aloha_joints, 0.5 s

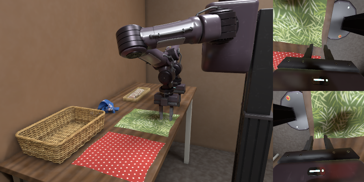R joints 83 32 -114 126 -71 -21 92, 281 -101 82, 0 0 -100, 100 -1 0, 36. L joints 83 32 -115 126 -70 -21 92, 281 99 82, 0 0 -100, -100 0 0, 37. Torso joints 778. Base. Camera 63 976 489, 37 -88 -29, -92 -38 -3
[1.450, 0.550, -2.000, 2.202, -1.218, -0.371, 1.610, 0.33, 1.441, 0.554, -1.990, 2.198, -1.232, -0.371, 1.610, 0.33, 0.778, 0.000, 0.000, 0.000]

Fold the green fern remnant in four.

[1.358, 0.540, -2.054, 2.085, -1.122, -0.442, 1.483, 0.30, 1.343, 0.540, -2.047, 2.094, -1.137, -0.457, 1.506, 0.30, 0.778, 0.000, 0.000, 0.000]
